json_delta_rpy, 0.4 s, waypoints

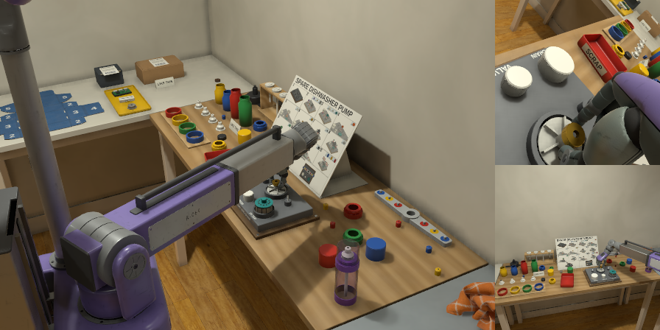R 582 482 923, 1 0 -100, -36 93 0, 9, tips 15 28 122, 15 67 123, 6 36 87, -8 32 78, -18 32 71. Base. Camera 101 -940 1856, 23 84 -50, 96 -29 -5

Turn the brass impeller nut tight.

{"arm": {"position": {"x": 0.1, "y": 0.4, "z": 0.4}, "rotation": {"roll": -0.1, "pitch": 0.1, "yaw": -16.3}, "grip": 0.00, "thumb": {"thumb_x": 1.7, "thumb_y": 18.8, "thumb_z": -6.1}, "index": {"index_x": 3.2, "index_y": -17.9, "index_z": -4.3}, "middle": {"middle_x": 0.0, "middle_y": -1.5, "middle_z": -4.1}, "ring": {"ring_x": 0.0, "ring_y": -1.0, "ring_z": -4.0}, "little": {"little_x": 1.5, "little_y": -1.2, "little_z": -4.7}}}
